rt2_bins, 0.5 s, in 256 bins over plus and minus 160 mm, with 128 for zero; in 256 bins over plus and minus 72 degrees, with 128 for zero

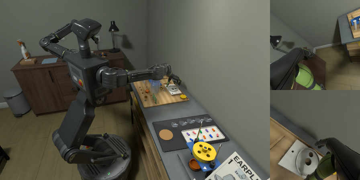R 696 -222 66, 1 -1 -100, 87 -49 1, 96, tips 15 -12 123, 24 106 124, 7 106 125, -10 40 66, -22 39 60. L 314 484 384, 0 0 -100, -100 0 0, 96, tips 15 12 123, 21 -106 124, 4 -106 125, -13 -107 122, -28 -104 102. Base. Camera -376 -891 815, 56 62 -55, 73 -68 -3

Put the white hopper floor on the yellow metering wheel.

0 126 127 127 128 128 128 0 128 128 128 128 128 128 128 128 128 128 128 128 128 128 128 128 128 128 128 128 128 0 128 128 128 128 128 128 128 128 128 128 128 128 128 128 128 128 128 128
